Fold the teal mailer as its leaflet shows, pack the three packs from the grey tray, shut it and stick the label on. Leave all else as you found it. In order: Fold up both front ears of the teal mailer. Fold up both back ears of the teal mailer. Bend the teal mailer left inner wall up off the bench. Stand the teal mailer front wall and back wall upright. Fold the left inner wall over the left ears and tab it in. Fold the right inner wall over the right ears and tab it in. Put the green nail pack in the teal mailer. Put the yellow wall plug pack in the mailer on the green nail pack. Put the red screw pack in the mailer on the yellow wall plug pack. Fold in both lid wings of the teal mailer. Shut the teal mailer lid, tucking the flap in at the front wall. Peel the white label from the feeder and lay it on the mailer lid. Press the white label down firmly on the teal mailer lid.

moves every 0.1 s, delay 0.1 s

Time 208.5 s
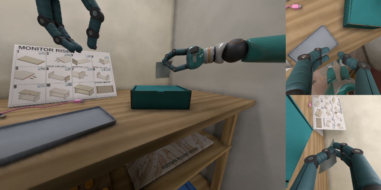C513 R530486370414511549500402521000t500495645i512507646m488507646e623485279 L469482308514598517599487497022t500520645i512481647m488481646e392422271 E497513

hold
R498498490 L504502509499500500500
R495497478499501500500 L509505520498500500500
R493495468498501500500 L515507530497500499500
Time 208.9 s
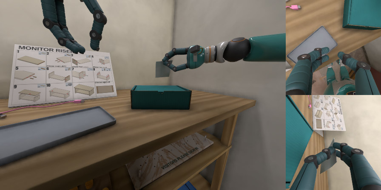C513 R528485363414511550500402522000t500495645i512507646m488507646e625483277 L471484314514598515599486497022t500520645i512481647m488481646e394422274 E497513

R492494461498501500500 L518509537497501499500
R493495466498501500500 L519509540497501499500e528505526
R495496476 L519509540497500499500
R497498487 L519509540497500499500
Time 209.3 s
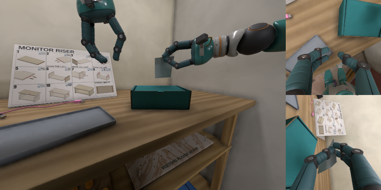C513 R526483351415512551501403524000t500495645i512507646m488507646e631473271 L479487330515598510599485497022t500520645i512481647m488481646e406426286 E497513

L518510540497500500500
L518510540497501499500
L519509540497501499500
L519509541497500499500
